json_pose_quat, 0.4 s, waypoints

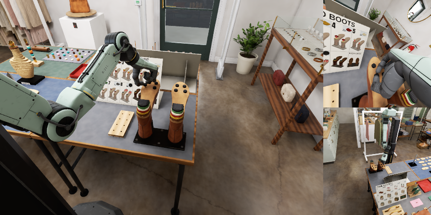R 170 602 244, 0 -4 -100, 54 84 -3, 4, tips 23 38 129, 25 68 132, 8 54 75, -13 51 68. Base. Camera 500 -42 714, -27 71 -65, 93 36 1
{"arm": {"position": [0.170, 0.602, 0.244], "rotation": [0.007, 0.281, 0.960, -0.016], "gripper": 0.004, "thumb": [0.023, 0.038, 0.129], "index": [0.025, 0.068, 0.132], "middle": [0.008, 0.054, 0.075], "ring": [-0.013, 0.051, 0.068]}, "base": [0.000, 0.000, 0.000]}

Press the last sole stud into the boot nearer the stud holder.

{"arm": {"position": [0.173, 0.602, 0.239], "rotation": [0.004, 0.281, 0.960, -0.017], "gripper": 0.000, "thumb": [0.024, 0.046, 0.125], "index": [0.026, 0.061, 0.128], "ring": [-0.013, 0.050, 0.068]}}
